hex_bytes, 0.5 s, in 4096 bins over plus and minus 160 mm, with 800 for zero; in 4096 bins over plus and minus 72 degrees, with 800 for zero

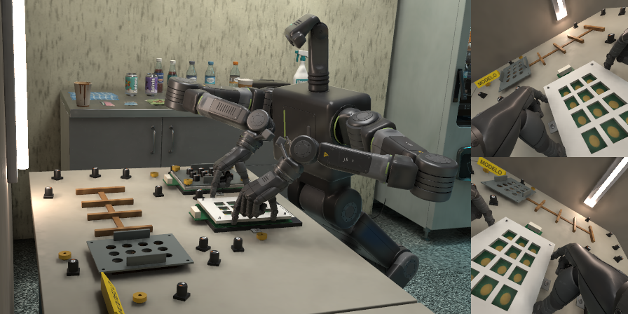R 15 534 1636, 8 98 -18, -95 2 -32, 64, tips 14 -9 122, 16 96 126, 6 44 74, -10 40 66, -21 39 60. L 77 535 1463, -6 98 21, 94 -2 35, 64, tips 13 8 122, 15 -97 126, 7 -44 75, -10 -40 66, -22 -39 60. Base. Camera 568, 2 25 97, 100 -6 0

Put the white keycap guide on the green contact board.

7C47F18338008008005A38008008008008008008008008008008008008008008007C27FD836800800800587800800800800800800800800800800800800800800800800800800
